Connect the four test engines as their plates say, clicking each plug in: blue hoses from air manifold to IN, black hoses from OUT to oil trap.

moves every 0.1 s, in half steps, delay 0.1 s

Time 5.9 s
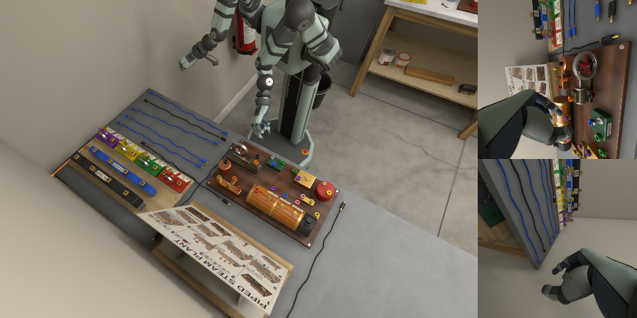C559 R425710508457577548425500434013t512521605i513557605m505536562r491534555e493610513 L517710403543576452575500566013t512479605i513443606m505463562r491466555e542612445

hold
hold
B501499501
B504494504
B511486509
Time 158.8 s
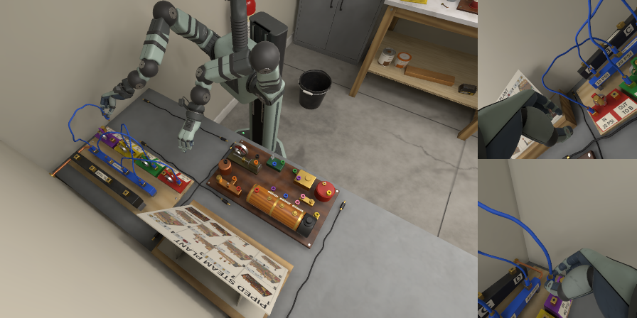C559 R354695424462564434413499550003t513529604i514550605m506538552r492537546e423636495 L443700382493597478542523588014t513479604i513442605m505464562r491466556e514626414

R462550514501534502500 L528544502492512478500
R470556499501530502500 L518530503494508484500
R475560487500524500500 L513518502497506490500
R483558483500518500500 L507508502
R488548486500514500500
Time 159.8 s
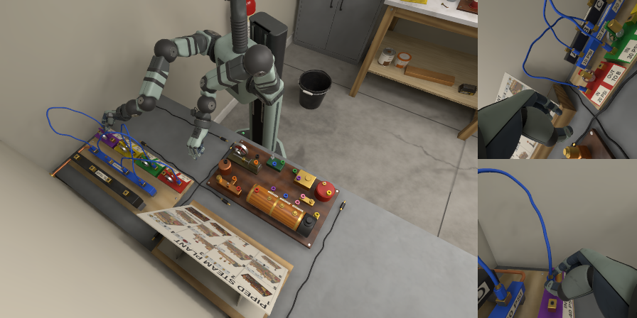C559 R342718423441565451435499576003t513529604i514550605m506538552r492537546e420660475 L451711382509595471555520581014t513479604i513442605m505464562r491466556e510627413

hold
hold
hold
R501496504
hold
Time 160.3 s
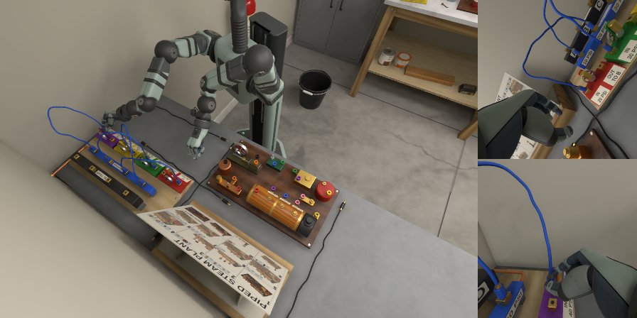C559 R342718423441565452436499577003t513529604i514550605m506538552r492537546e420661474 L451711382509595471555520581014t513479604i513442605m505464562r491466556e510627413

hold
hold
R500524503501500502500 L500500503
R497548503504500502500
R497546503 L500498503
R500532503503498500500
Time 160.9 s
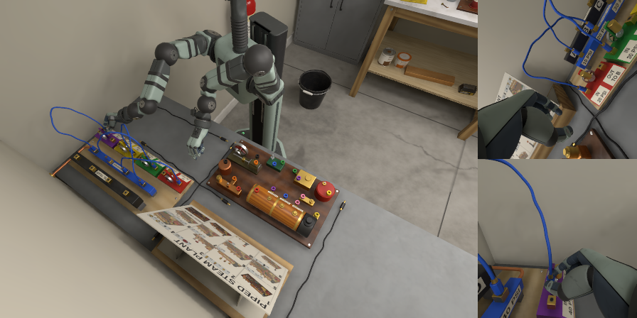C559 R341723423441565453436497577003t513529604i514550605m506538552r492537546e420664473 L451711382508595471555520581014t513479604i513442605m505464562r491466556e510627413

R503516503
R503506503500500500500
hold
hold
hold
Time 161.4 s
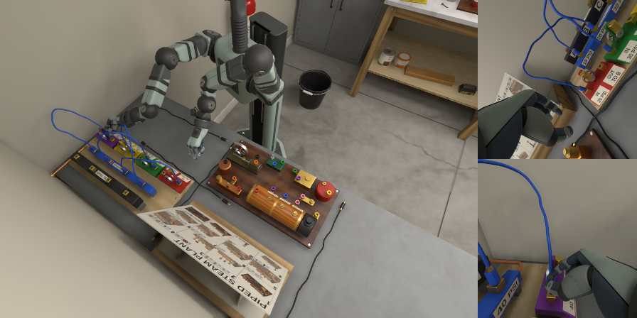C559 R341728423441566453436497577003t513529604i514550605m506538552r492537546e419667472 L451711382508595471555520581014t513479604i513442605m505464562r491466556e510627413

hold
hold
R501498504
Rt502509497
R501498504
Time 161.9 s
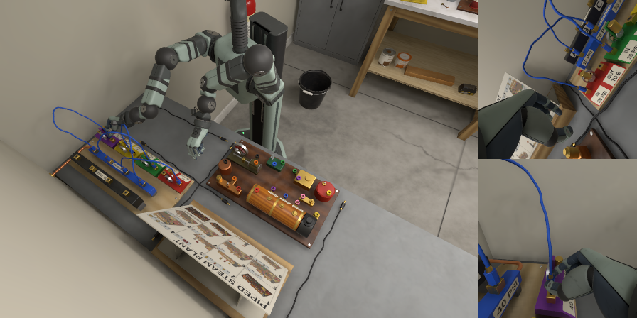C559 R341728423441566453436497577003t513529604i514550605m506538552r492537546e419667472 L450711382508595471555520581014t513479604i513442605m505464562r491466556e510627413

hold
hold
hold
hold
R501500504
R502502506
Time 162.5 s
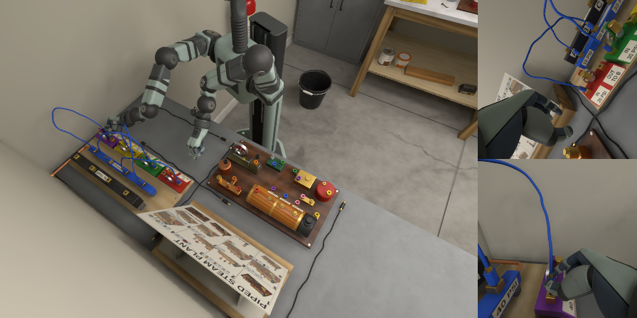C559 R341728423441566453436497577003t514529604i514550605m506538552r492537546e419667472 L450711382508595471555520581014t513479604i513442605m505464562r491466556e510627413

R504508505
R503512503
R501510502
hold
Rt499511496i501487495
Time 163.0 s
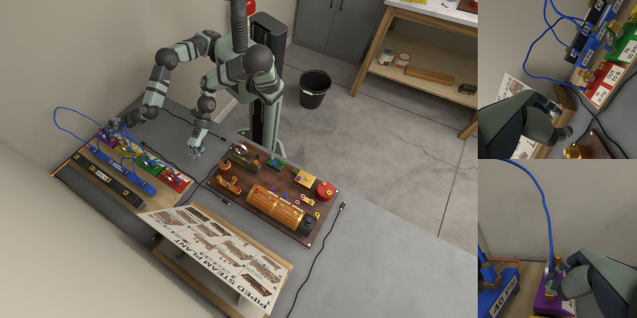C559 R341730424441566453436496577003t515529604i514550605m506538552r492537546e419668472 L451711382508595471555520581014t513479604i513442605m505464562r491466556e510627413

Rt499514495i502485494
R501504502t500517493i503481492
R501510502t500520492i504480491
R503514500t500522491i503477489
R501516502
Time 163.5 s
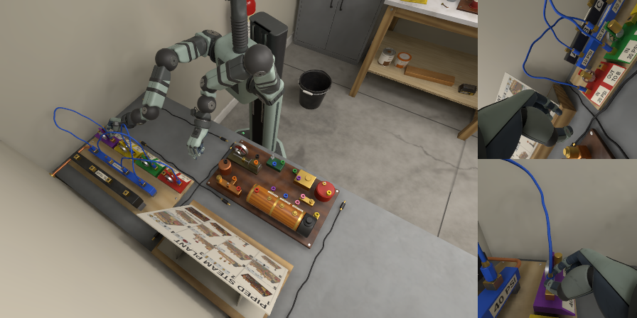C559 R342730424440565453436496577002t515530604i514550605m506538552r492537546e419668472 L451711382508595471555520581014t513479604i513442605m505464562r491466556e510627413

R500518500
R500512500t500521491
R501506502
R501500502
hold
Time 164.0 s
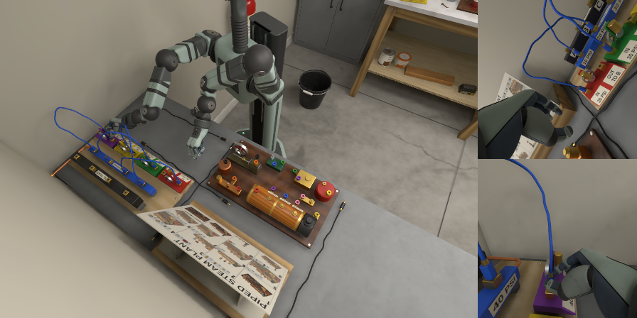C559 R341731424441566453436496577002t515530604i514550605m506538552r492537546e419669472 L450711382509595471555520581014t513479604i513442605m505464562r491466556e510628413

hold
hold
Rt500511496i502488495
R503498503t501500500i500499500
R501490504493500501500t500499500i500501500
R501480504487500503500
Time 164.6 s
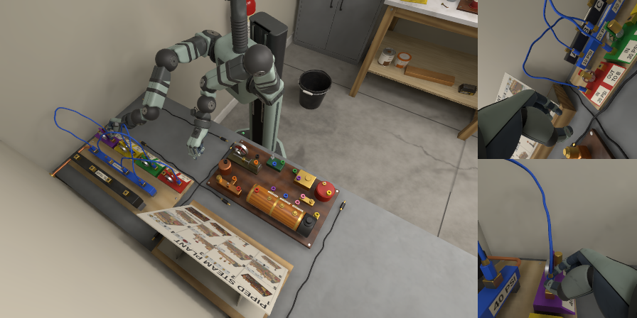C559 R342731424441566453436497577004t515528604i514551605m506538552r492537546e419669472 L450711382508595471555520581014t513479604i513442605m505464562r491466556e510627413

R503478503t500500499i500500499
R503484503t500499500i500501500
Rt499496500i499503500m500499503r500499503
Rt499496501m500499505r500498505
Ri499502500m500499506r500498505
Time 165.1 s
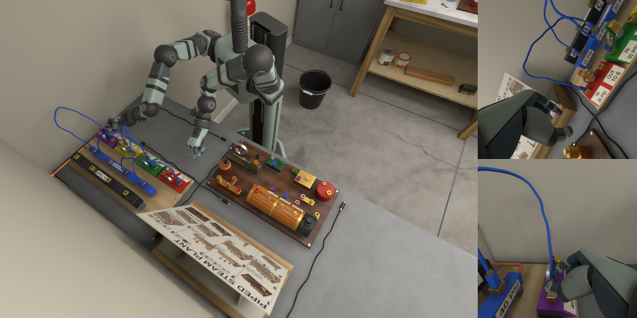C559 R342727423440562450436500577007t514526604i513553605m506537554r492536548e418665474 L451711382508595471555520581014t513479604i513442605m505464562r491466556e510627413

Rt499498500m499500503r500498505
Rt499502500m499500505r500499505
R501498504t499505500i500497500
hold
Rt500504500i500496500
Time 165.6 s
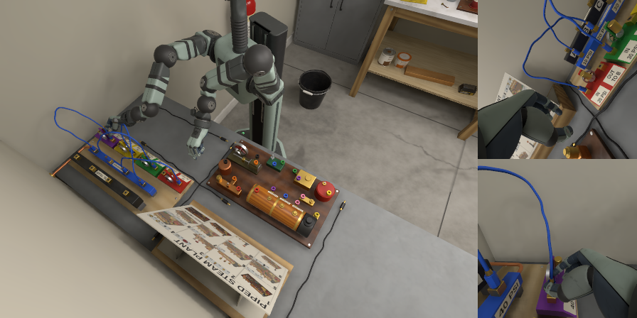C559 R342727424440562450436500577006t513527604i513554605m505536561r492534555e418665474 L450711382508595471555520581014t513479604i513442605m505464562r491466556e510627413

Rt500504500i500496500
R500500503t500504500i500496500
Rt500504500i501496500
R500502503t500504500i501496500
R501504502t500501500i500499500
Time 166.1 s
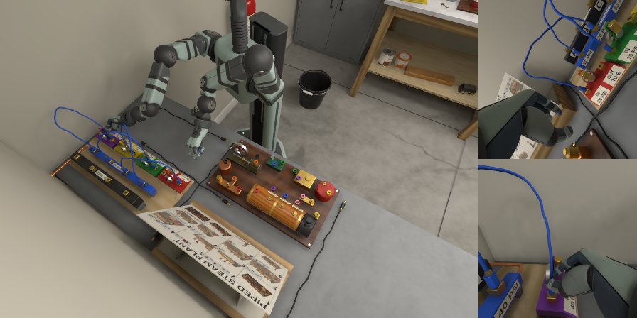C559 R341727424440562450436500577000t513532605i513549605m505536562r492534556e418665474 L450711382508595471555520581014t513479604i513442605m505464562r491466556e510627413

R501508502t500508497i501492497r500500499
R501512502t501515494i502485494m500500497r500500497
R503516500t501519492i503481492
R503520500
Rm500500497r500500498
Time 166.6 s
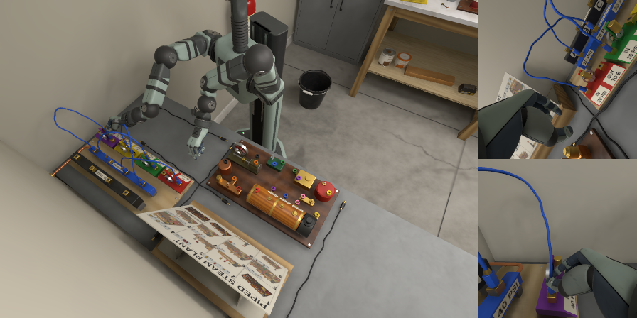C559 R342728424439561450436499577000t515534604i515548605m505537559r492534553e418667473 L451711382508595471555520581014t513479604i513442605m505464562r491466556e510627413

Rr500500498
Rm500500497r500500498
hold
Rm500500498r500500498
Rm500500498
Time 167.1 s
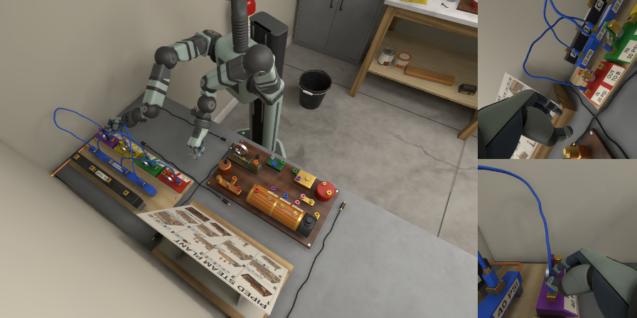C559 R341729424439561450436499577000t516534604i517548606m505537555r492534550e418667473 L451711382508595471555520581014t513479604i513442605m505464562r491466556e510627413

hold
R503518500m500501498r500501498
R505526496
R506534495
R507536496e492526497
R506536498r500501499e490524498
R504536499e493520498
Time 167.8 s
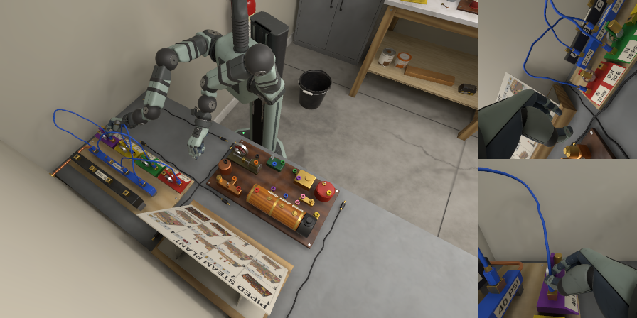C559 R342730423438560450436499577000t518535604i517549606m505538553r492535548e417669472 L451711382508595471555520581014t513479604i513442605m505464562r491466556e510627413

R506532498
R506524498
R504514499
R503506500
R503500500
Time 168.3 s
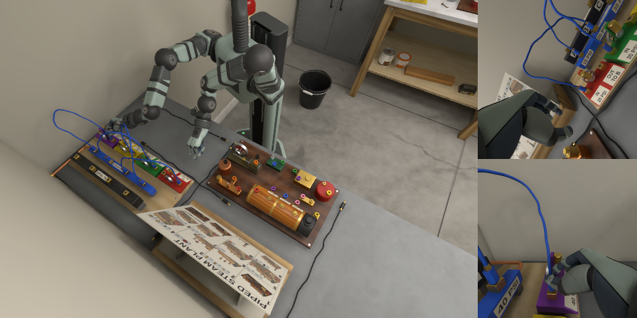C559 R342730423438561450436499577000t518535604i517550606m505538553r492536547e417669473 L451711382508595471555520581014t513479604i513442605m505464562r491466556e509628413

R503500500
hold
hold
hold
hold
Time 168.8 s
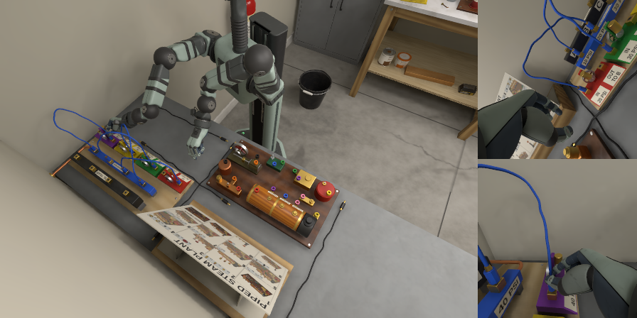C559 R342729423439562450436499577000t517535604i516550606m505538553r492536547e417668473 L450711382508595471555520581014t513479604i513442605m505464562r491466556e510627413

R503508500
R503512500
R504516499
R503522497
R503526497
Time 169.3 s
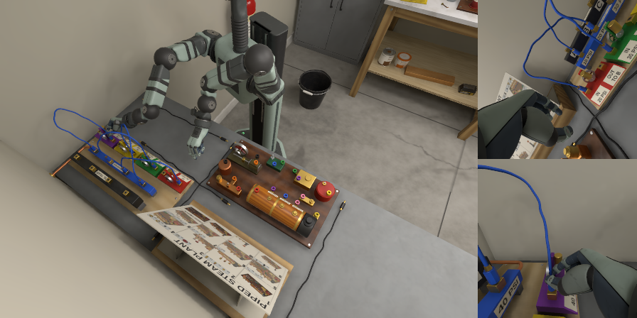C559 R342729423439561450436499577000t517535604i517550606m505538553r492536547e417668473 L451711382508595471555520581014t513479604i513442605m505464562r491466556e510627413

R505530496
hold
hold
hold
R506530498
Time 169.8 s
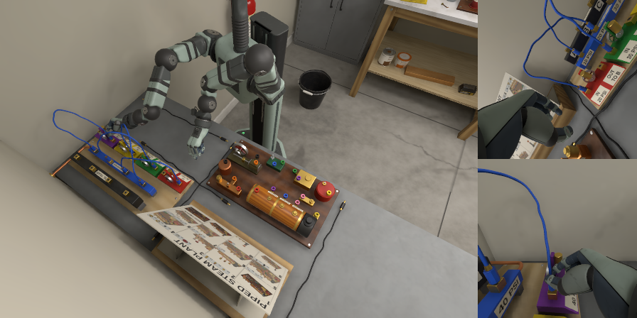C559 R342730423438560450436499577000t518536604i517550606m505538553r492536547e417670473 L451711382508595471555520581014t513479604i513442605m505464562r491466556e510628413

R507530496
R507534496
R506538498
R509538498
R510536497
R506530495
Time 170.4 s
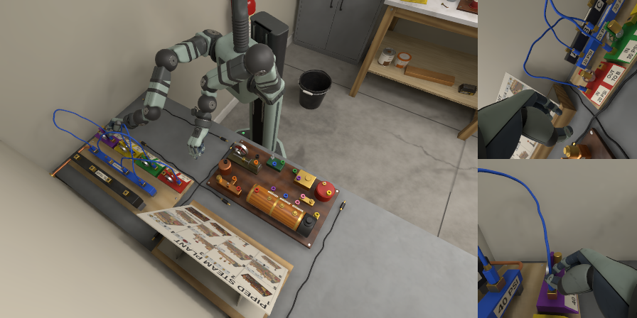C559 R342731423438560450436499577000t519536604i517550606m505538553r492536547e417670472 L451711382508595471555520581014t513479604i513442605m505464562r491466556e509628413

R506530492
R505530493
R503528495
R502520496
R503510497
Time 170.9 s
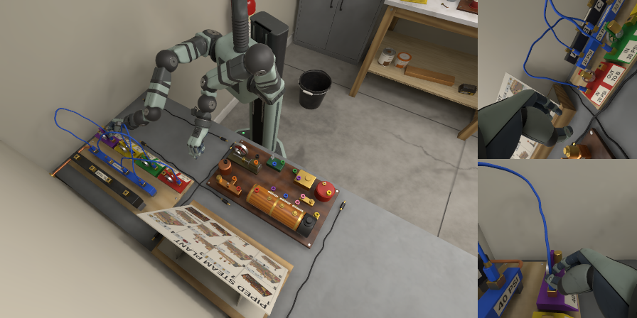C559 R342731423438560450437498577000t519536603i517550606m505538553r492536547e417671472 L451711382508595471555520581014t513479604i513442605m505464562r491466556e509628413

R503500500
R503494500
R504494502
R504494502
hold
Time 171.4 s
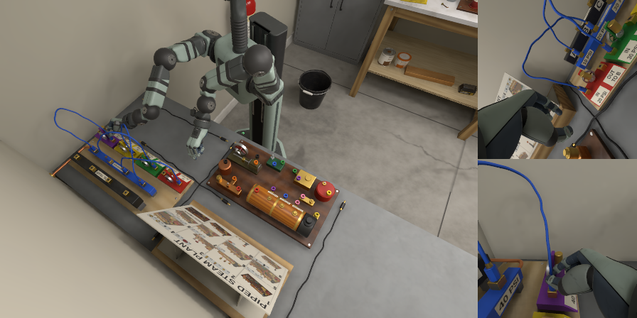C559 R342730423440562450436499577000t516536604i516550606m505538553r492536547e417668473 L450711382509595471555520581014t513479604i513442605m505464562r491466556e510628413

R504496502
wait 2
Rt498508496i500484494m500500502r500500502
Rt497495500i498496498m500499506r500498505
Rt497486501i497506499m500500507r500497506
Rt497485501i497508499m500500505r500498506
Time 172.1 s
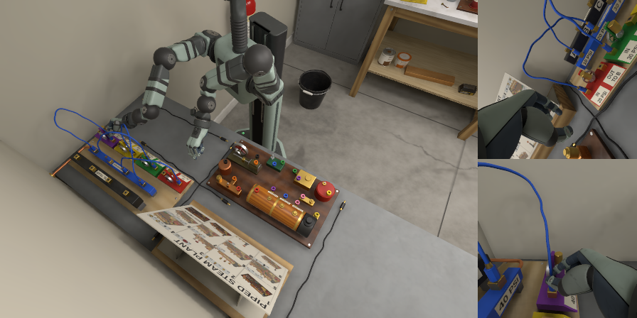C559 R342730423440562450436500577000t515534604i515550606m505537555r492535549e417668473 L450711382509595471555520581014t513479604i513442605m505464562r491466556e510627413

Ri498508499m500500504r500500505
Rt500495500i499504500r500501503
Rt500499500i500501500
Rm500500501
R501498504i500499500
R505494506
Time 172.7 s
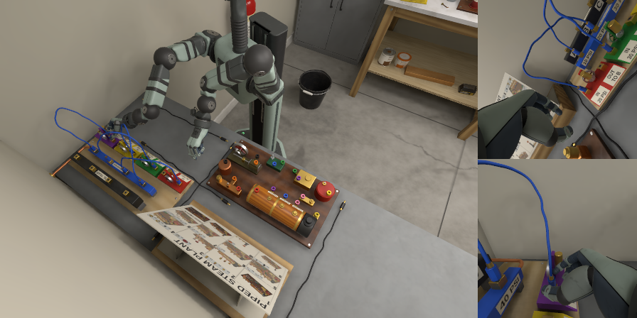C559 R343730423440562450436500577015t513520605i513558605m505537562r492534556e417668473 L450711382509595471555520581014t513479604i513442605m505464562r491466556e510627413

R512486508
R519480510
R527472516
R535462523
R539452530
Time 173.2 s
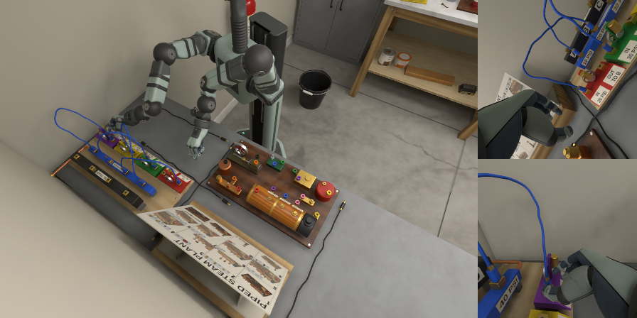C559 R346726424440562450436500577014t513521605i513558605m505537562r492534556e418663475 L450711382509595471555520581014t513479604i513442605m505464562r491466556e510627413

R543446537
R541446539
R535452538e519450528
R526464530e523460520
R517476520e519474510
